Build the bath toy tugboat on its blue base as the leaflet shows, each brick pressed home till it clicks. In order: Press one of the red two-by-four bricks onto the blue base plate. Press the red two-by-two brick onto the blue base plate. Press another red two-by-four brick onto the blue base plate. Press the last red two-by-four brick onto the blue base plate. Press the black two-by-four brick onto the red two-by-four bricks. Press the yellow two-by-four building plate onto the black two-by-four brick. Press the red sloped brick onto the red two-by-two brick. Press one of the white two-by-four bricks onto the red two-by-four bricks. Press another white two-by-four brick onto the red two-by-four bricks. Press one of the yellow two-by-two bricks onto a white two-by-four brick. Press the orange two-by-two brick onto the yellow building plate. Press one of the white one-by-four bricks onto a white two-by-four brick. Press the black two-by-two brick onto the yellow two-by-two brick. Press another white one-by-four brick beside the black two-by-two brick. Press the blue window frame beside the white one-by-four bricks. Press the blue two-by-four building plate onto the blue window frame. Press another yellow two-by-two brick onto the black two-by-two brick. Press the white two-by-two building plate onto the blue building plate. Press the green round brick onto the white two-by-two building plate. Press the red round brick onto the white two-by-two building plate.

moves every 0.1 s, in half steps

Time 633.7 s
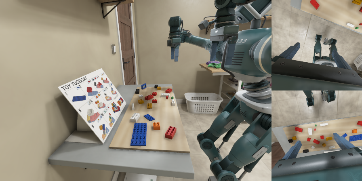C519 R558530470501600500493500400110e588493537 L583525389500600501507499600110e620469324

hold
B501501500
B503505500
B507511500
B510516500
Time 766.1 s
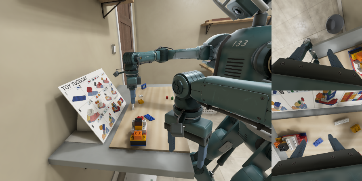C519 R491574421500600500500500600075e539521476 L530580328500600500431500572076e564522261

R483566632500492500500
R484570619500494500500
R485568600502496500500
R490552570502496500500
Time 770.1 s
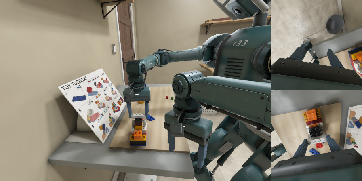C519 R497579383500600500400500509062e533523450 L530580328500600500431500572076e564522261

hold
R500500500
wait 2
R499506496498500500500
R500510492
R501510494498500499500
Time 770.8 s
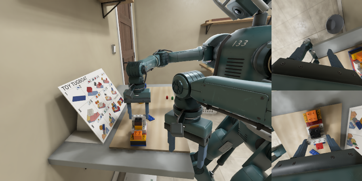C519 R497580382500600499400500509062e533524450 L530580328500600500431500572076e564522261

R500508498
R500510502
R500516502
R501522504
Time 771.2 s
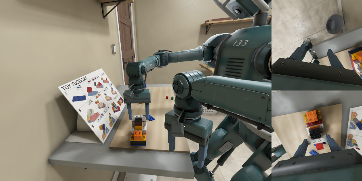C519 R497581382501600498400501509062e533524450 L530580328500600500431500572076e564522261

R503528503502500500500
hold
hold
R500518502
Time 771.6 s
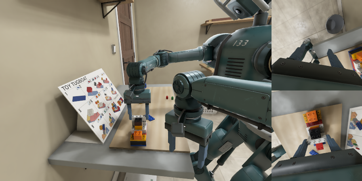C519 R497581382500600498400500509062e533524450 L530580328500600500431500572076e564522261

R500510502
R500508502
R500508502500500498500
hold
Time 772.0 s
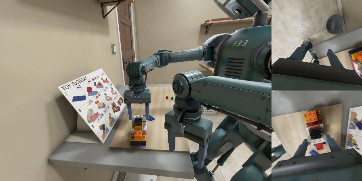C519 R497581382500600498400500509062e533524450 L530580328500600500431500572076e564522261

hold
R499502502500500498500
R499498502498502499500
hold
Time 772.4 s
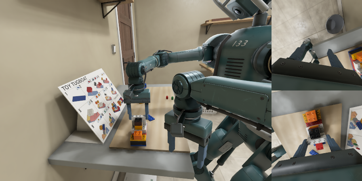C519 R497581383501600497400501510062e533524450 L530580328500600500431500572076e564522261

hold
R500502500
R500506500
R500510500
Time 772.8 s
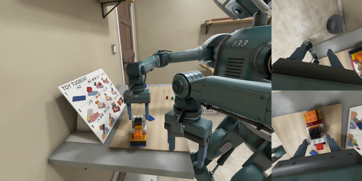C519 R497581383500600497400501509062e533525451 L530580328500600500431500572076e564522261

R500514502
R502520501
R503524503501500498500
R503520503
hold
